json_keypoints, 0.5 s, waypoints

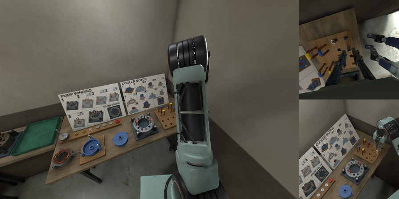R 484 -122 80, -1 1 -100, -94 -34 0, 24. Base. Camera 4 130 695, 74 -4 -67, -5 -100 0
{"arm": {"points": [484.3, -123.3, 200.0, 504.2, -114.7, 80.0, 463.1, -129.3, 80.1]}, "base": [0.0, 0.0, 0.000]}

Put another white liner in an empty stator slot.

{"arm": {"points": [483.8, -123.7, 198.2, 504.5, -115.7, 78.3, 463.4, -130.3, 78.1]}, "base": [-0.1, -0.1, 0.000]}
